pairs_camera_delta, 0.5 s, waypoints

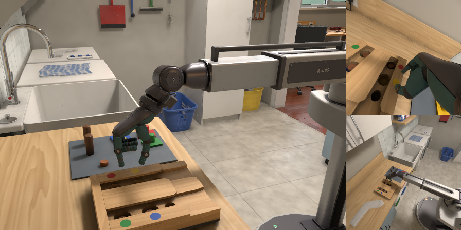R -105 116 749, 6 99 14, -97 9 -23, 18, tips 15 22 122, 16 72 123, 6 36 86, -9 31 78, -18 32 70. Base. Camera 1339, 0 -93 -38

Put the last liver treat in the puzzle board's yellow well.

position x=-83 y=-17 z=+75 rotation rx=-0.4 ry=+3.7 rz=+1.3 grip=+1 thumb thumb_x=+0 thumb_y=-1 thumb_z=+1 index index_x=-1 index_y=+2 index_z=+0 middle middle_x=+0 middle_y=+0 middle_z=+1 ring ring_x=-1 ring_y=+0 ring_z=+0 little little_x=+1 little_y=+0 little_z=+1 | base forward=+0 left=+0 turn_left=+0.0
